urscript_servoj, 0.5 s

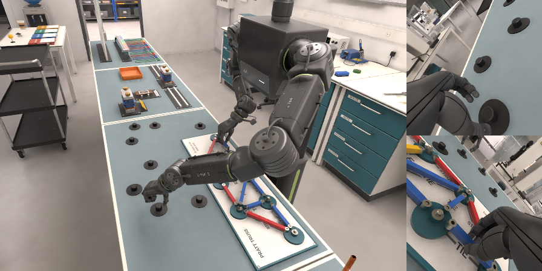R joints -29 44 -63 129 -50 -68 78, 152 -123 43, 5 -4 -100, 99 10 5, 6, tips 13 34 105, 18 53 106, 3 52 106, -9 34 56, -18 33 51. L joints 59 38 -97 79 62 -24 10, 537 130 48, -1 -1 -100, -72 69 0, 43, tips 12 -11 104, 20 -67 106, 5 -67 105, -8 -34 56, -18 -33 50. Torso joints 904. Base. Camera 639 757 737, -33 -77 -55, -93 37 3
servoj([-0.5119, 0.7732, -1.0923, 2.2593, -0.8647, -1.1942, 1.3586]) # right
rq_move(235) # right
set_thumb([0.013, 0.034, 0.105]) # right
set_index([0.018, 0.053, 0.106]) # right
set_middle([0.003, 0.052, 0.106]) # right
set_ring([-0.009, 0.034, 0.056]) # right
set_little([-0.018, 0.033, 0.051]) # right
servoj([1.0310, 0.6607, -1.6971, 1.3825, 1.0852, -0.4162, 0.1705]) # left
rq_move(118) # left
set_thumb([0.012, -0.011, 0.104]) # left
set_index([0.020, -0.067, 0.106]) # left
set_middle([0.005, -0.067, 0.105]) # left
set_ring([-0.008, -0.034, 0.056]) # left
set_little([-0.018, -0.033, 0.050]) # left
set_torso([0.904])
set_base([0.000, 0.000, 0.0000])

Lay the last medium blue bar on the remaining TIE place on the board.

servoj([-0.5125, 0.7529, -1.0791, 2.2005, -0.8745, -1.1554, 1.3812]) # right
rq_move(255) # right
set_thumb([0.013, 0.055, 0.095]) # right
set_index([0.017, 0.043, 0.103]) # right
set_middle([0.004, 0.043, 0.102]) # right
servoj([1.0302, 0.6588, -1.6979, 1.3787, 1.0868, -0.4143, 0.1684]) # left
rq_move(117) # left
set_base([0.000, 0.000, -0.0005])
